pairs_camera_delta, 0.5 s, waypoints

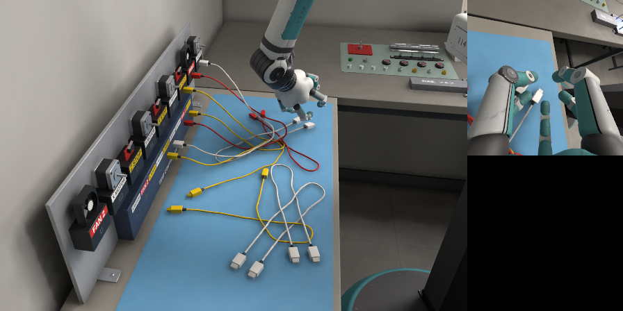R 210 -149 1235, 51 26 82, 51 68 -53, 49, tips 0 -32 147, 31 -10 147, 19 26 147, -19 26 147, -31 -10 147. Camera 688, -1 -81 -59

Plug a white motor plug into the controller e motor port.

position x=+10 y=+42 z=+23 rotation rx=-2.3 ry=+5.7 rz=+4.6 grip=+1 thumb thumb_x=+0 thumb_y=+0 thumb_z=+0 index index_x=-1 index_y=+0 index_z=+0 middle middle_x=+0 middle_y=-1 middle_z=+0 ring ring_x=+0 ring_y=+0 ring_z=+0 little little_x=+0 little_y=+0 little_z=+0
